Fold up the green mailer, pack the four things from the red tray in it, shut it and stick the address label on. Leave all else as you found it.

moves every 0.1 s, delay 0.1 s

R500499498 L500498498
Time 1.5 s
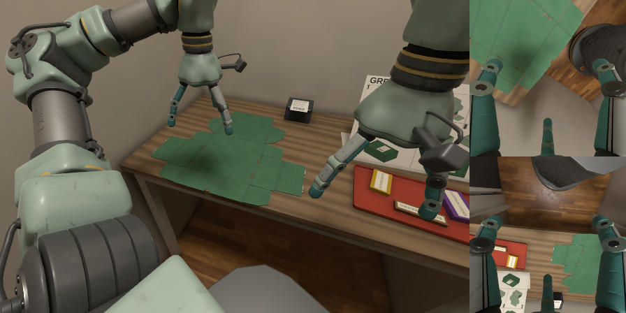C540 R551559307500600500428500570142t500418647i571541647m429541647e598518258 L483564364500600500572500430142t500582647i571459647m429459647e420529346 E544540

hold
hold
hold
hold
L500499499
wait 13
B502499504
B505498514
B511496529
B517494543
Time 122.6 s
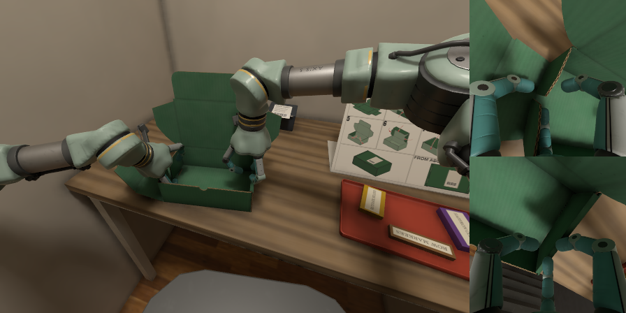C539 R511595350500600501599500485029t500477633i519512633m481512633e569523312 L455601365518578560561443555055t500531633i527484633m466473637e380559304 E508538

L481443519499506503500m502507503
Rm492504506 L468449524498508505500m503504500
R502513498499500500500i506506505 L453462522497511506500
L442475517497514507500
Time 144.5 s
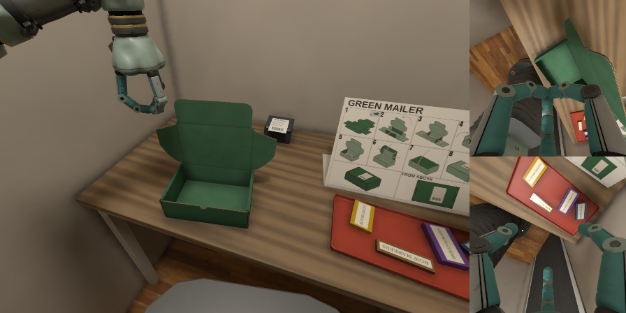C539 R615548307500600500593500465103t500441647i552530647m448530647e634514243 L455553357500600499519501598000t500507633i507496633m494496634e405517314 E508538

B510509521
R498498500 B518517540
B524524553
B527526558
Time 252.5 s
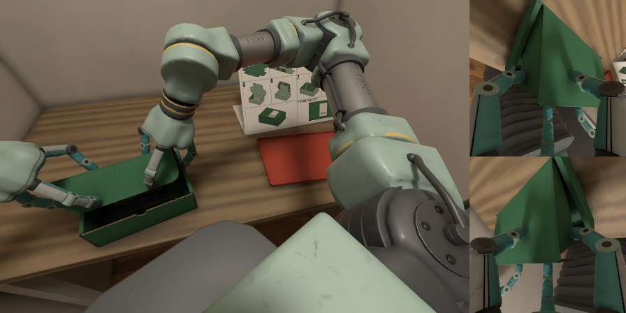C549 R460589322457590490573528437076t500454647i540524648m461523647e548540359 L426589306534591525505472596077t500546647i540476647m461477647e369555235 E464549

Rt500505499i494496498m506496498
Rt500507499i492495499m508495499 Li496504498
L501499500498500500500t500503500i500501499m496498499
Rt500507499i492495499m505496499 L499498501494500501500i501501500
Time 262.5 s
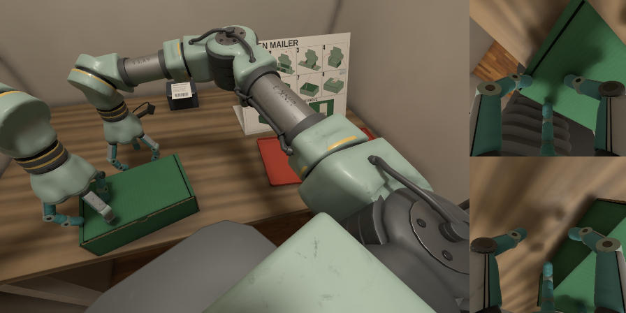C549 R432613349500600500542500409073t500455647i539522647m461522646e502544349 L427605302507599489495511599050t500535642i528484642m473484642e379549254 E464549

Lt500511501
L501503498t500513502
Lt500511502
Lt500509502i506496501
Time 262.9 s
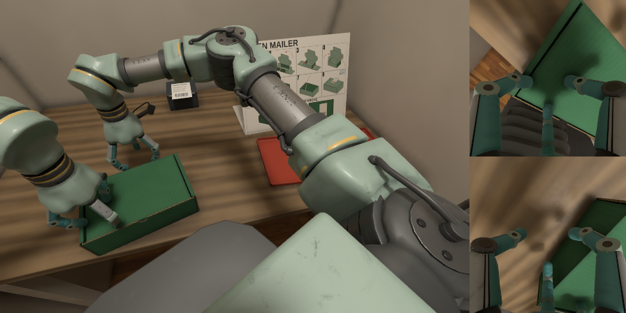C549 R432613349500600500542500409073t500455647i539522647m461522646e502544349 L427607302500600499493500600058t500538641i530483641m467481642e378550253 E464549

Li506496501
Li507496501
Li507495502
R500494500 L500498500t500507502i508495502
R499479502 L500488500
R498463505 L499477500t500504501i508495502
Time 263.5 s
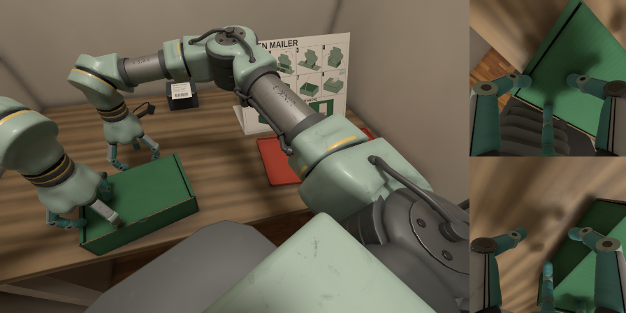C549 R432613349500600500542500409073t500455647i539522647m461522646e502544349 L427607302500600500493500600063t500542641i532481641m465480642e378550253 E464549

R498452506 L500467499t500498500
R498453505 L501466498t500495500i499501500
R499467503 L502476498t500495499i496503499
hold
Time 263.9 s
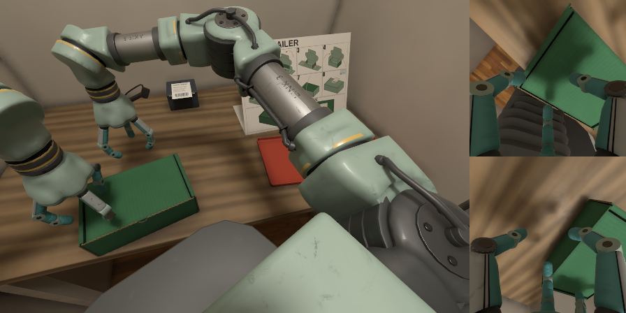C549 R431599351499600500542500409073t500455647i539522647m461522646e502535347 L427599302500600499493501600070t500543643i539477643m465480642e379544253 E464549

Lt500498500
hold
Li499500500
hold
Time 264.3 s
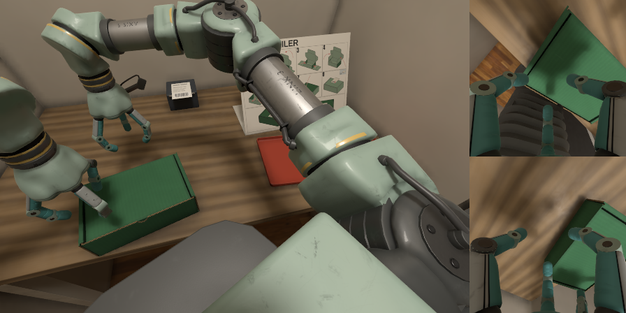C549 R430596351500600500542500409073t500455647i539522647m461522646e501533346 L427596302500600499493501600065t500540642i536480642m465480642e379542253 E464549

L501498499
hold
L500498501
L500498502
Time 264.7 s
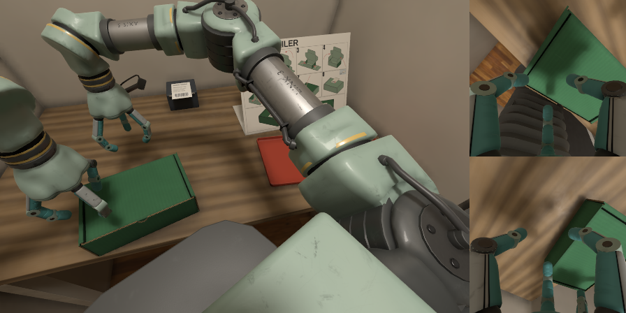C549 R430596351500600500542500409073t500455647i539522647m461522646e501533347 L427596302500600499493501600064t500540642i535480642m465480642e379542253 E464549

hold
L501498500
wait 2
Rt500498501i502501501m499501501
Rt500490502i509505502m492505502
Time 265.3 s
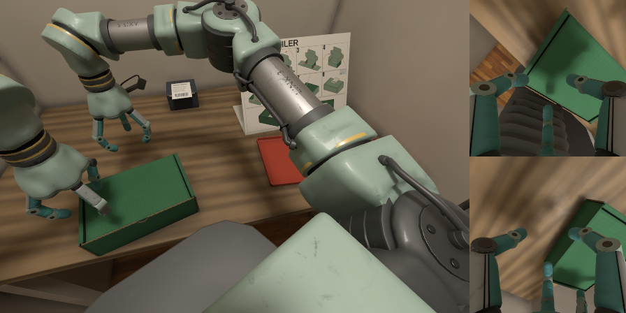C549 R430596351500600500542500409073t500455647i539522647m461522646e501533346 L427596302500600499493501600064t500540642i535480642m465480642e379542253 E464549

Rt500479503i520511503m480511503
Rt500470500i527515500m474515500
Rt500474498i523514498m476514498
Ri514508497
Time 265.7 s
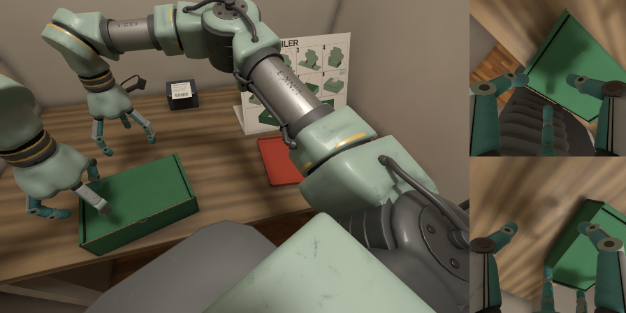C549 R430596351500600500542500409115t500434650i557533650m443533650e501533346 L427596302500600499493501600064t500540642i535480642m465480642e379542253 E464549

Rt500493498
hold
hold
R498495502502493501500t500508500i496498500m505497500 L496494500500499500500t500496496i495503494m505502494
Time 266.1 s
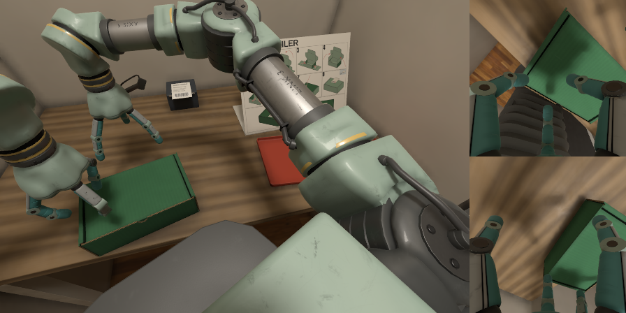C549 R430596351500600500542500409142t500418647i571541647m429541647e501533346 L427596302500600499493501600064t500540642i535480642m465480642e379542253 E464549

R496492505505486502500t500511500i492496499m508495499 L492489500500498500500t500495493i492505490
R493489508507480504500t500511500i491495499m509495499 L487484500501497500500i496503494m504502494
R493488508508478504500t500502501i497498501m503498501 L487483500501496500500t500495495i497502496m504503496
R493488508508477503500t500513502i483490503m517490503 L486482500500496500500t500492497i496502499m504503497
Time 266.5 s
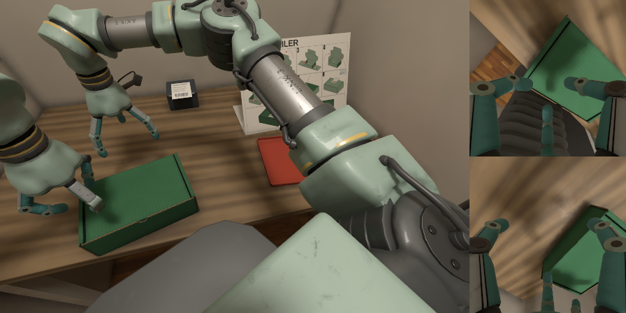C549 R429594353497600504553505415129t500428647i563536647m437536647e501531346 L425593303500600499491501600052t500535636i528484634m470482636e378540251 E464549

R493488508508477503500t500502500i496498500m504498500 L487482500500496500500m504503498
R492488508508477502500t500505498i495498498m500500498 L486483500500496500500t500495499i496502499m503502499
R492488508509477502500i502501498m498501498 L487483500500496500500t500500501i499501499
R492488508509478502500t500500499i499499499m501499499 L487483500500497500500t500502501i492505496m508504496
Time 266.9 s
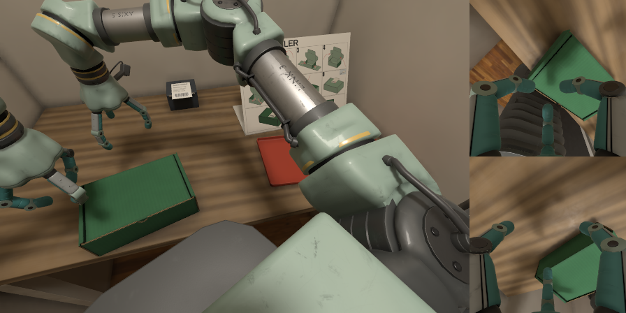C549 R426590356492599512573514433113t500434647i555532648m444532648e502529345 L420588303500600499487501599041t500527633i525486633m475486633e377536248 E464549

R493488508509478502500t500502500i497498500m504498500 L487483500500497500500t500505500i498501500m503501500
R493488508510478501500t500505501m504498500 L486483500500497500500t500495498i499501500m502501500
R493488508510478500500t500505500i496498500m504498500 L487483500500496500500t500496499i502499502m498499502
R493489508511478500500m504498500 L487483500500496501500
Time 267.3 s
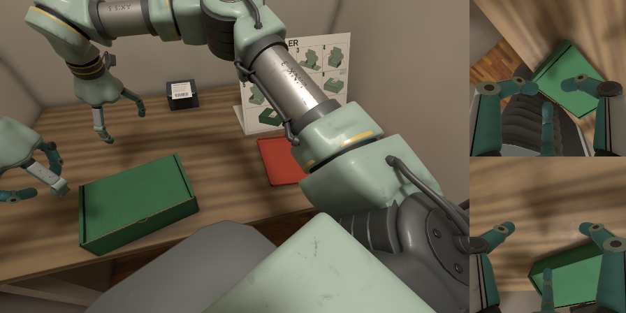C549 R423587359486597519587521456108t500437647i553531647m446531647e502527345 L415582303500600499483501599036t500529633i521488632m479488632e377533246 E464549

R493489508511478499500t500506500i496498500m504498500 L487483500500496501500
R493489508511479499500t500507500i496498500m504498500 L487483500500496501500
R493488508511479499500i496498500m504498500 L487483501500497500500
R492488508511479499500t500506500i496498500m504498500 L487483500500496500500
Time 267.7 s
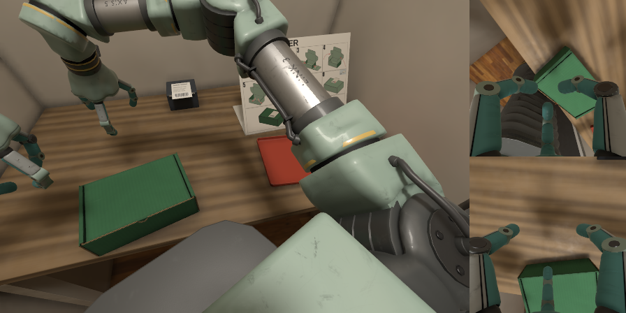C549 R420583363481594527595524483097t500445647i549528647m451529647e502524344 L410577303500600499479501598035t500526633i522488633m478487633e377529243 E464549

R492488508512479498500i496498500m504497500 L486483500500496500500
R493489508512479497500t500505500i496498500m504497500 L486483500500496500500
R493488508513479497500i496497500m504497500 L487483500501497500500
R493488508513480497500t500504500i496497500m504498500 L487483500501497500500
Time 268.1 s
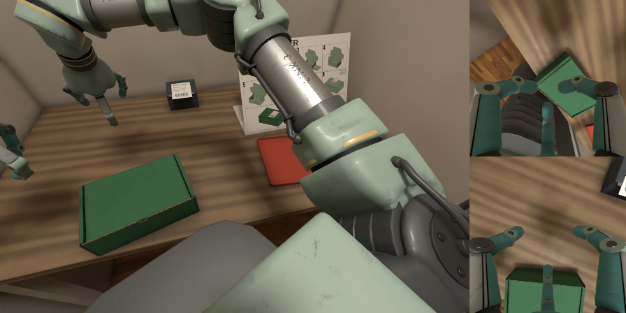C549 R417580366475591534597522510086t500451647i544526647m455526647e502522343 L405572304500600499474501597035t500526633i522488633m478487633e377526241 E464549

R492488508513480497500t500505500i496497500m504498500 L487483500500497500500
R493489508513481496500t500505500i496498500m504498500 L487483500500496500500
R493489508514481495500t500505500i496498500m504498500 L487482501500496501500
R493488508514481495500t500505500i495497500m504498500 L487483501500496501500
